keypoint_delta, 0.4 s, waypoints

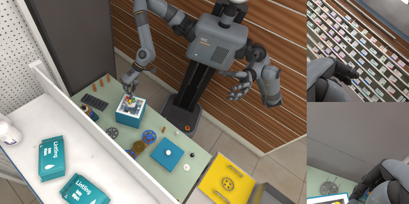R -41 779 599, 5 99 -13, -83 -3 -56, 4, tips 16 30 124, 24 57 125, 6 44 65, -13 42 58. L 346 475 448, -100 1 -10, -9 21 97, 96, tips 17 13 122, 29 -106 123, 6 -107 125, -18 -107 121. Camera 1049, 10 82 56, 99 -12 0

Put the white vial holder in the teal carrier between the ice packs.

R514529500493499492497500502t502507499i499492497m500500500r500500500 L500500500501500501500500501
